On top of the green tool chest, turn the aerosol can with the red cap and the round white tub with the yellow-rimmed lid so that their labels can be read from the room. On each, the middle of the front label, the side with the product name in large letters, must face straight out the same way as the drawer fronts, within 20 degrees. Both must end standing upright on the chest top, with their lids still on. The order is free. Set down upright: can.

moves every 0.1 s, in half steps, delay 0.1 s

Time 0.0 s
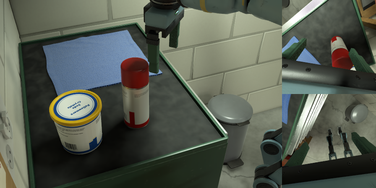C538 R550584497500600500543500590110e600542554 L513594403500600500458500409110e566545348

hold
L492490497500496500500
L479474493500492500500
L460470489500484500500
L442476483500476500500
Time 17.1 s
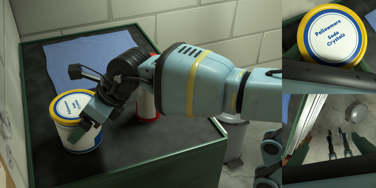C538 R550584497500600500543500590110e600542554 L465623379445582518533501594110e566572339

L511488497501500498500
L524470491
L532444487
L536422487
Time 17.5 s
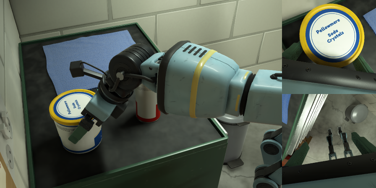C538 R550584497500600500543500590110e600542554 L468619378446582519533500595110e569576336

L538410494
L540412501
L549416506
L558422509
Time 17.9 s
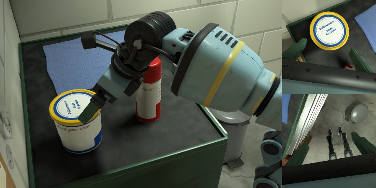C538 R550584497500600500543500590110e600542554 L477600377445582519533500595110e573580334

L556436510
L544452508
L525472506
hold
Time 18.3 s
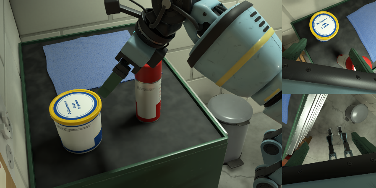C538 R550584497500600500543500590110e600542553 L487587379445582519533500595110e574582334

hold
hold
L500500500
hold
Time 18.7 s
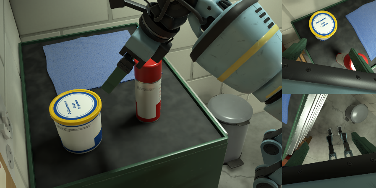C538 R550584497500600500543500590110e600542553 L488587379446582519533500595110e574581334

hold
hold
hold
hold
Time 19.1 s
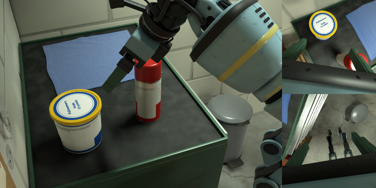C538 R550584497500600500543500590110e600542553 L488587379446582519533500595110e574581334

hold
hold
hold
hold
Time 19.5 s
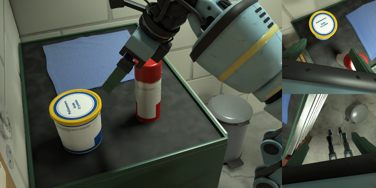C538 R550584497500600500543500590110e600542553 L488587379446582519533500595110e574581334

done
